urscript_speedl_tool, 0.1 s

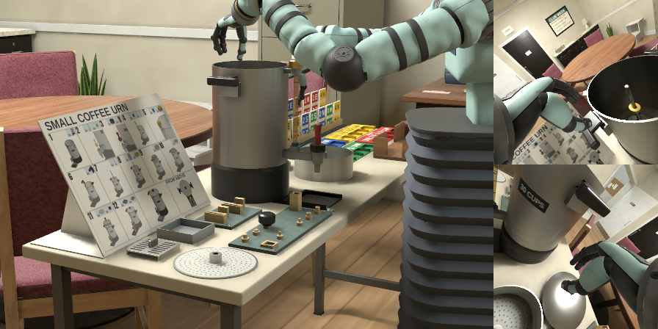R 120 339 2103, -7 99 -12, -97 -10 -24, 31, tips 12 17 104, 20 61 105, 5 61 105. L -37 178 1811, -1 95 32, 76 22 -62, 41, tips 13 -12 104, 20 -65 105, 6 -66 106. Base. Camera 548, 0 24 97, 100 0 0

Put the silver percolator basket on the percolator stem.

speedl(in_tool([0.020, -0.174, 0.180, 0.19, -0.17, -0.10]), a=5) # right
rq_move(155) # right
set_thumb([0.000, 0.000, 0.000]) # right
set_index([0.000, 0.000, 0.000]) # right
set_middle([0.000, 0.000, 0.000]) # right
speedl(in_tool([-0.006, 0.002, -0.008, 0.03, -0.01, 0.06]), a=5) # left
rq_move(126) # left
set_thumb([0.000, 0.000, 0.000]) # left
set_index([0.000, 0.000, 0.000]) # left
set_middle([0.000, 0.000, 0.000]) # left
set_base([0.000, 0.000, 0.00])
